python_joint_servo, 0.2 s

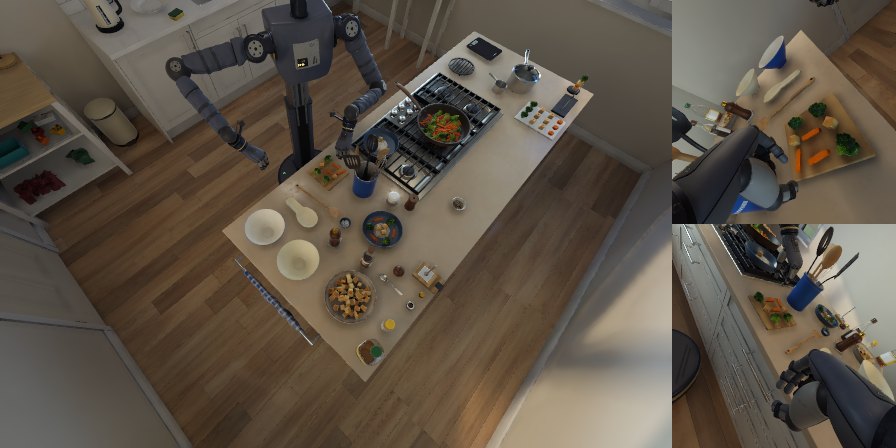R joints 32 91 -68 112 113 -28 -58, 370 -366 1029, 0 0 -100, 57 82 0, 16, tips 15 31 124, 21 62 125, 4 63 125, -13 63 122, -27 65 109. L joints 26 28 -50 113 27 -70 1, 468 50 1018, 14 11 -98, -61 79 0, 16, tips 15 -25 124, 15 -68 126, 6 -44 74, -9 -40 65, -21 -39 60. Torso joints 906. Base. Camera 1322 -398 2210, -38 19 -91, 39 92 3
right.servo_j([0.555, 1.586, -1.187, 1.962, 1.970, -0.495, -1.011])
right.gripper.move(0.016)
right.move_thumb(0.015, 0.031, 0.124)
right.move_index(0.021, 0.062, 0.125)
right.move_middle(0.004, 0.063, 0.125)
right.move_ring(-0.013, 0.063, 0.122)
right.move_little(-0.027, 0.065, 0.109)
left.servo_j([0.447, 0.484, -0.865, 1.973, 0.476, -1.216, 0.016])
left.gripper.move(0.016)
left.move_thumb(0.015, -0.025, 0.124)
left.move_index(0.015, -0.068, 0.126)
left.move_middle(0.006, -0.044, 0.074)
left.move_ring(-0.009, -0.040, 0.065)
left.move_little(-0.021, -0.039, 0.060)
torso.move(0.906)
base.move(0.000, 0.000, 0.000)

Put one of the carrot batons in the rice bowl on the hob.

right.servo_j([0.555, 1.587, -1.187, 1.964, 1.971, -0.494, -1.012])
right.move_thumb(0.015, 0.032, 0.124)
left.servo_j([0.508, 0.368, -0.956, 1.841, 0.467, -1.156, -0.090])
left.move_middle(0.006, -0.044, 0.073)
left.move_little(-0.021, -0.039, 0.059)
